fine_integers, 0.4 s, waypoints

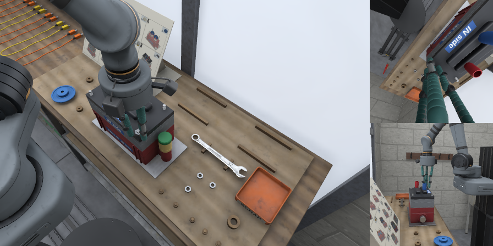R 350 -56 1043, 0 -1 -100, 12 99 -1, 27. Base. Camera 155 -365 1560, 46 37 -81, 65 -76 2
34982,-5618,104304,1839,31336,-102,2704,0,0,0

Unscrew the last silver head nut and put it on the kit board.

34975,-5598,104198,-3209,31219,-82,1213,10,3,3
